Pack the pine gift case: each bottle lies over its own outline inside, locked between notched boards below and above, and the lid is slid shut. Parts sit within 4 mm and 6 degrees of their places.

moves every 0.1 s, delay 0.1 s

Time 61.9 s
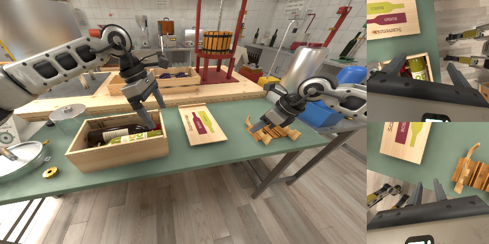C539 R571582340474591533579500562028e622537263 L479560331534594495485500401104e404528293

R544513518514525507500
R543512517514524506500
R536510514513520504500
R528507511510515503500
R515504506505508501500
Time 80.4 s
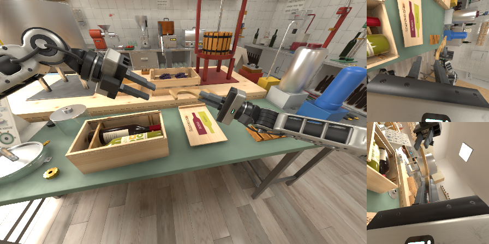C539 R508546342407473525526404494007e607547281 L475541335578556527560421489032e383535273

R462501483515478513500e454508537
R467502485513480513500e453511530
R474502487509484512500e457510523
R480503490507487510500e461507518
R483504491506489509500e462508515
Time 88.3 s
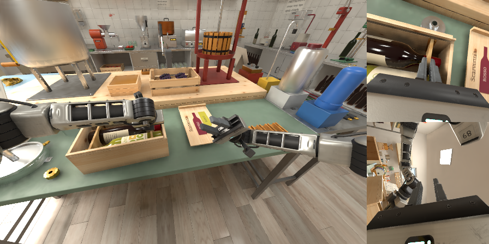C539 R515555317422445470561421488028e601552285 L461590357483577562596500526008e405539294

hold
hold
L500500500
L500499500
L500488500
L499473499
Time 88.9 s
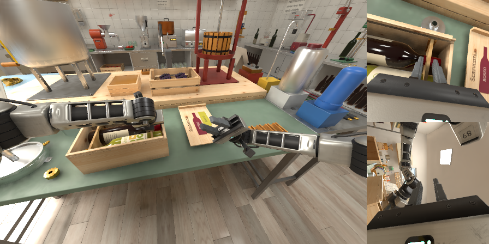C539 R515555317422445470561421488028e601552285 L461588357483576562596500526024e405538294

L499463499499500500500
L500461500
L500465500
L500473500500500500500
L500484500
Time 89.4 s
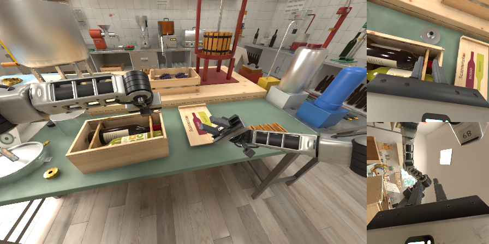C539 R515555317422445470561421488028e601552285 L461571357483577562597500526024e404532294

hold
hold
hold
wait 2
B504500494
B512500480
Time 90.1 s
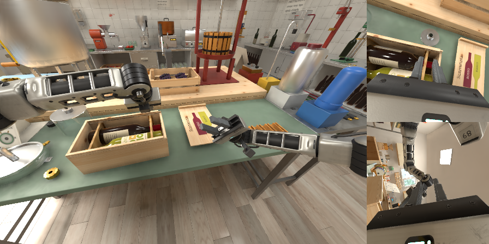C539 R515555317422445470561421488028e601552285 L461569357483577562596500526024e404530294

B521499464
L502501502 B530499450
R502501501 B537498439
B541498432
L501500501 B542497429
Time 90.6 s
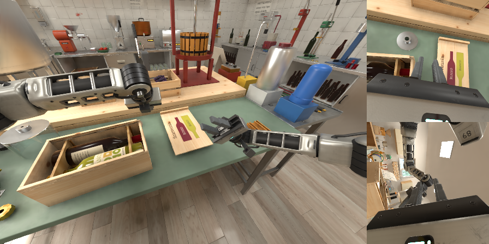C539 R516555317422445470561421488028e599552286 L462569357483577562596500526024e403530289

B541497431
B538497436
B532498446
B524499459
B515500474
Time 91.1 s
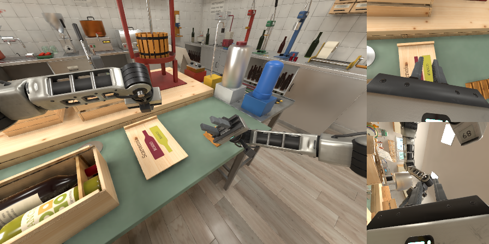C539 R516555317422445470561421488028e599552285 L462569357483577561596500526024e404530291

L498499499
R498499499 L498500499
hold
L500500499
hold
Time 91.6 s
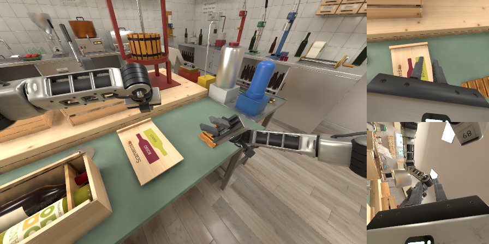C539 R515555317422445470561421488028e601552286 L461569357483577562596500526024e405530294

hold
L498501501500502500512
L491506507497512500500
L482511513494524499500
L476514516492529499500
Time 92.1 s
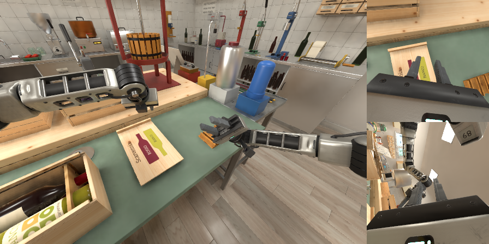C539 R515555317422445470561421488028e600552285 L459570359491579561599501515036e402530292

L474516515492530500500
L474519514492531501500
L473520513493531502500
L471521511494530503500
L471522510494530504500
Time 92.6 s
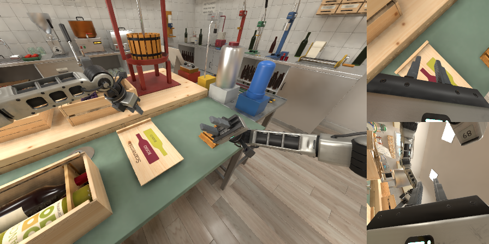C539 R515555317422445470561421488028e601552285 L445580366520587545592500460036e392534283

L472522508494529504500
L475521506495527504500
L479518504497522504500
L484515503498517504500
L491508501499510502500
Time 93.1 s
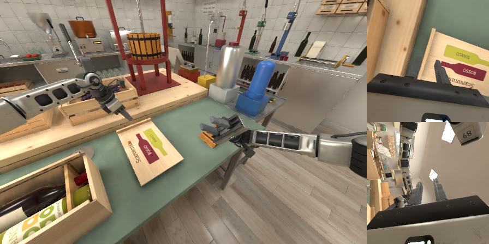C539 R515555317422445470561421488028e601552285 L432591369530592525564500423036e395539286

hold
hold
hold
hold
L504513503500500501500
L509525506
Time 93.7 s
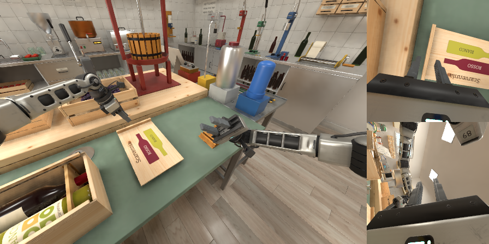C539 R515555317422445470561421488028e600552285 L430592370531592523560500420036e397540288

L510528505499500501500
L507521505
L505517504
L505515503
L503510502
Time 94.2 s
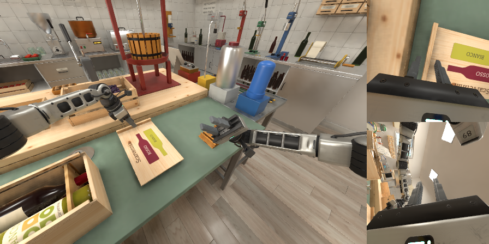C539 R515555317422445470561421488028e600552285 L434604372530593522560500420036e401544290

hold
L500499500
L501499500500500500464
hold
L500500500
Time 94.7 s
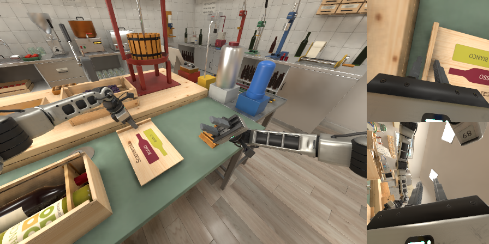C539 R515555317422445470561421488028e600552285 L435606373529593522560500420015e402546291

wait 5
L500500499
hold
hold
hold
L500487500
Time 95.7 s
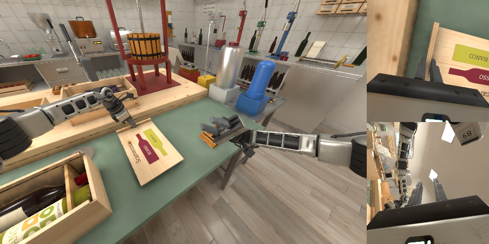C539 R515555317422445470561421488028e600552285 L435606373529593522560500420011e402546291

L501473500500501500500
L505462498500505500500
L512460496500509499500
L522465495499513499500
L531472493499516499500
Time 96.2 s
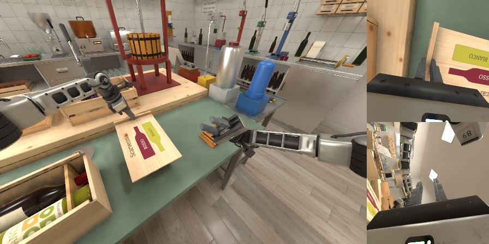C539 R515555317422445470561421488028e601552285 L438591372531593520552501414011e401540291

L535477492499518499500
L535480492500518500500
L534482492500518500500
L533483491499518499500
L532484491498518499500
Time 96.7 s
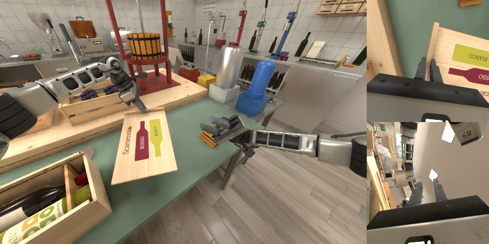C539 R515555317422445470561421488028e601552285 L456579368536593509521501402011e408535296

L530486491499518499500
L529486491499518499500
L528488490499518500500
L527489488499518500500
L525490487499518500500
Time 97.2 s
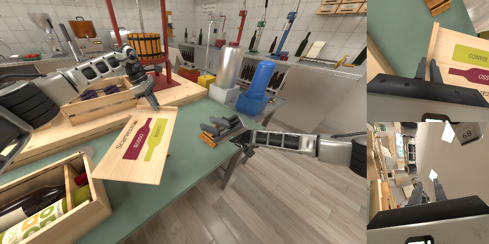C539 R515555317422445470561421488028e601552285 L472572363537593495486500401011e419532301

L523492486499518500500
L522496484499518500500
L520500482499518500500
L518503481499518500500
L516507480499518500500
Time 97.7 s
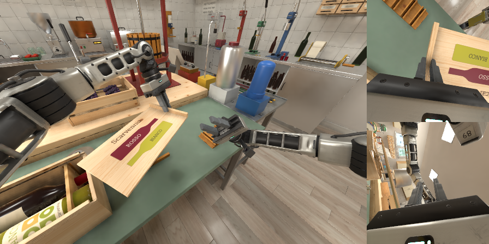C539 R515555317422445470561421488028e600552285 L485570353533593482451500413011e428531303

L516509480499518500500
L515510481499518500500e508503502
L514510482499518500500e509501502
L512509484499516501500
L510507487499513501500
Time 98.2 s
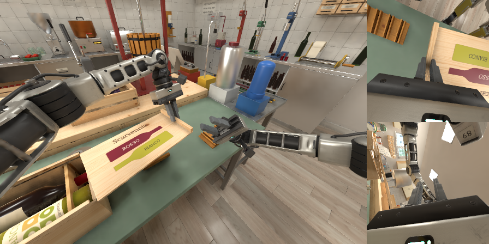C539 R515555317422445470561421488028e601552285 L493576344525593472425501434011e433533304

L508506490499511501500
L507505492499509500500
L504503495
L501501498500501501500
hold
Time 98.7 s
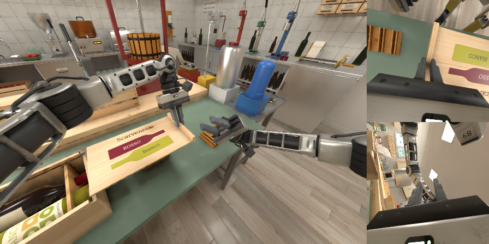C539 R515555317422445470561421488028e601552285 L496578340522593469417500444011e435534305

hold
hold
L500499500499501502500
L501499500499501503500
L501504500
L500509499
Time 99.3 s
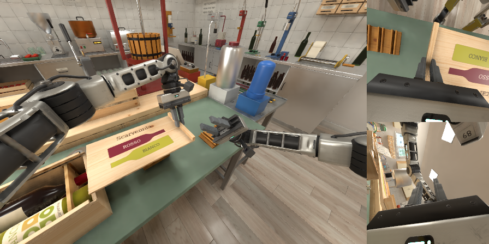C539 R515555317422445470561421488028e600552285 L496578341519593468417498445011e437533305

L499512499
L499511499
L502508497500500500500
L503504493
L498501494500499500500
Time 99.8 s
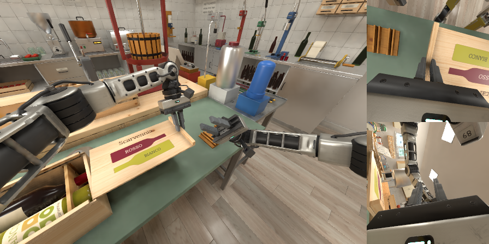C539 R515555317422445470561421488028e601552285 L497584339520593469417499445011e435536304

L492500497500498500500
L488499499500496500500
L487499499500496500500
L486499499500496500500
L486500498499497500500
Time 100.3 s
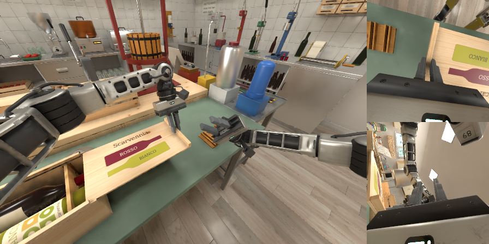C539 R515555317422445470561421488028e601552285 L491583338521593470419500442011e428537303

L491500499
L497500500500499501500
L500499500
hold
L498499500499499500500
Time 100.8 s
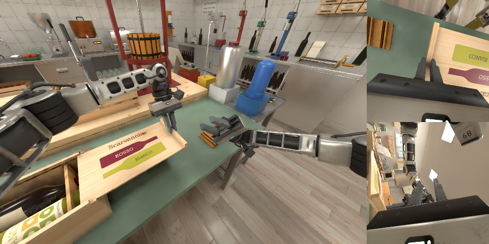C539 R515555317422445470561421488028e600552285 L488584338521593470420499440011e426537303

L490499498499497500500
L480500496499495500500
L472500491499495501500
L470500486499496501500
L467499479
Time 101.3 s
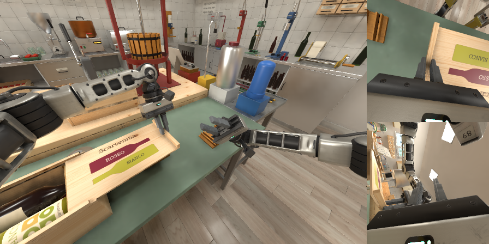C539 R515555317422445470561421488028e601552285 L479584335523593472423499436011e418537300

L465499473
L463499470
L463500470
L464500470
L464500470
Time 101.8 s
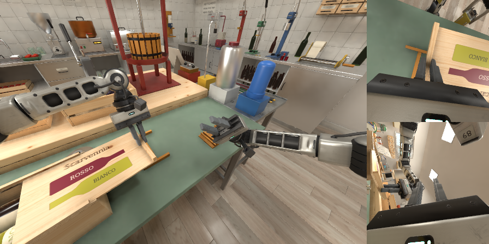C539 R515555317422445470561421488028e601552285 L461584321523593472424499435011e397538288

L463499470
L463499470
L464500470
L464500470
L467499473
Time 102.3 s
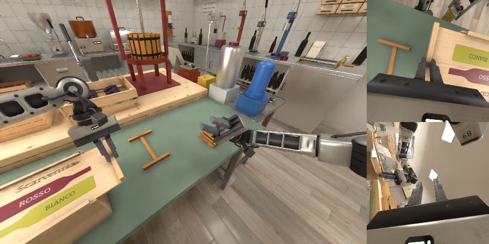C539 R515555317422445470561421488028e601552285 L439584303524593472424500435011e378537265

L472499477
L481500484
L488500491
L492499494
L493499495
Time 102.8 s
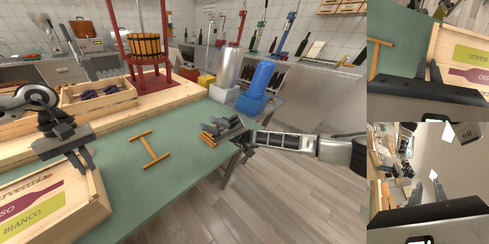C539 R515555317422445470561421488028e601552285 L430584295524593471424499435011e373536254

L495499497
L498500499
hold
hold
L500499500
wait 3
L499500500500500500519
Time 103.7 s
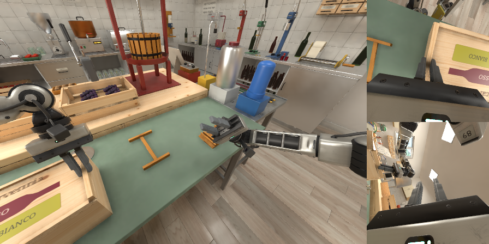C539 R515555317422445470561421488028e601552285 L429583294523593472424499435011e373536252

hold
hold
hold
L499493502
L494475506
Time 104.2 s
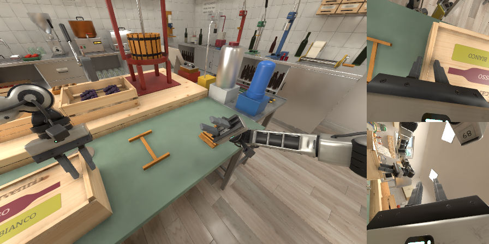C539 R515555317422445470561421488028e601552285 L429583294523593472424499435030e373536252

L491461509500500500530
L492456508
L495457505
L498459502
L500466500
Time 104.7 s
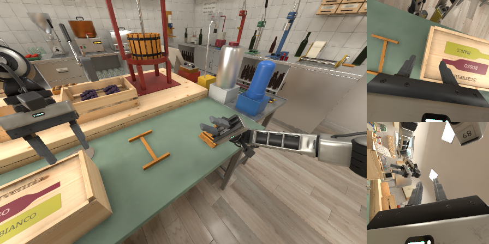C539 R515555317422445470561421488028e601552285 L425563298524593472424500435060e374532256

L500482500
L500495500
hold
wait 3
L500501501
L501501502
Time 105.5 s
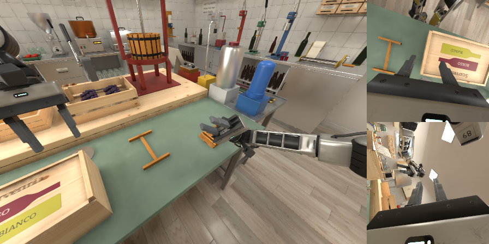C539 R515555317422445470561421488028e601552285 L425556298523593472424499435060e375531258

hold
L500500500
hold
hold
hold
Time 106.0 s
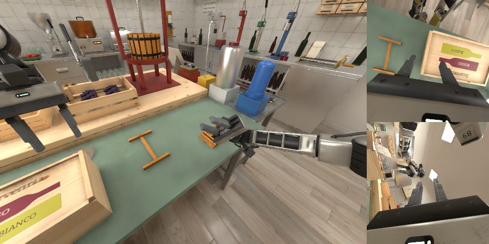C539 R515555317422445470561421488028e601552285 L426556298523593471424499435060e375531258

hold
hold
hold
hold
hold
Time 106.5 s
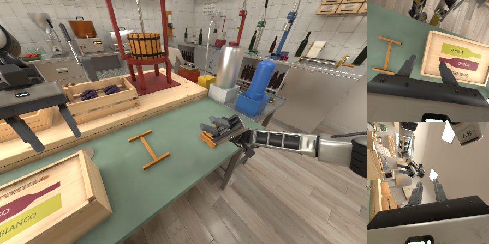C539 R515555317422445470561421488028e601552285 L426556298523593471424499435060e375531258

done
